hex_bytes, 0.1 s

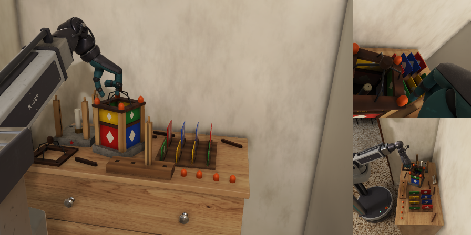R -216 288 1077, -1 100 1, 91 1 42, 17, tips 15 23 122, 15 73 123, 6 36 87, -9 31 78, -18 32 70. Base. Camera 1492, 1 33 95, 100 -3 0

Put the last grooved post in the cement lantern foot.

7528928007FF7FB8D5D0C800800800800800800800800800800800800800800800800800800
